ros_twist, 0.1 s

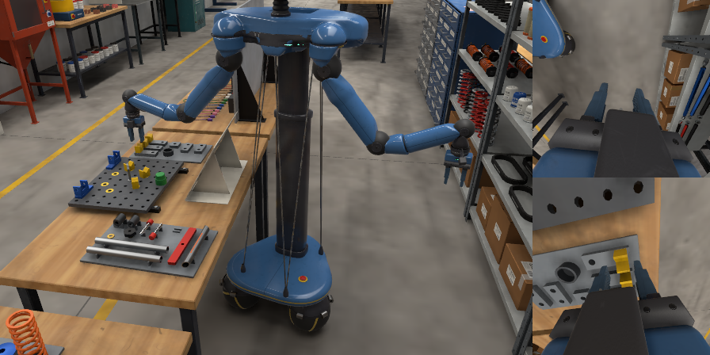R 104 -769 99, 0 0 -100, 24 -97 0, 45. L 37 745 148, 0 1 -100, 0 100 1, 47. Base. Camera 1751 736 1028, -79 -37 -48, -42 91 -2

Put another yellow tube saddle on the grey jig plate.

right_twist: {linear: {x: -0.005, y: -0.001, z: -0.016}, angular: {x: 0.00, y: 0.00, z: 0.00}}
right_gripper: {position: 0.045}
left_twist: {linear: {x: 0.000, y: 0.000, z: 0.000}, angular: {x: 0.00, y: 0.00, z: 0.00}}
left_gripper: {position: 0.047}
cmd_vel: {linear: {x: 0.000, y: 0.000}, angular: {z: 0.00}}
